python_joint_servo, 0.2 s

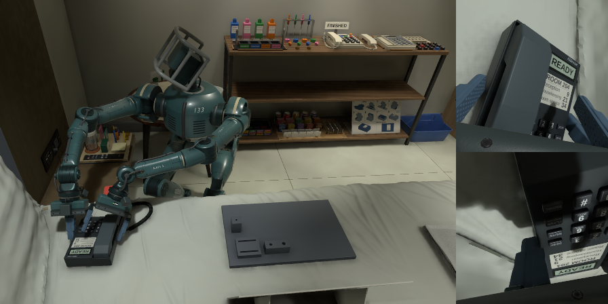R joints 100 26 -113 53 106 -47 6, 723 -199 617, 53 21 -82, -34 94 2, 0. L joints 93 -8 -96 43 63 -55 94, 701 -89 644, 69 -16 -71, 33 -80 50, 110. Torso joints 13. Base. Camera 1340 481 1547, -79 -18 -59, -25 97 4
right.servo_j([1.742, 0.450, -1.965, 0.930, 1.853, -0.812, 0.104])
right.gripper.move(0.000)
left.servo_j([1.618, -0.144, -1.668, 0.754, 1.107, -0.953, 1.647])
left.gripper.move(0.110)
torso.move(0.013)
base.move(0.000, 0.000, 0.000)

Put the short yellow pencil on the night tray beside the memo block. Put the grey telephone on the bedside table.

right.servo_j([1.762, 0.459, -1.956, 0.973, 1.860, -0.821, 0.117])
left.servo_j([1.643, -0.135, -1.683, 0.796, 1.124, -0.929, 1.683])
torso.move(0.015)
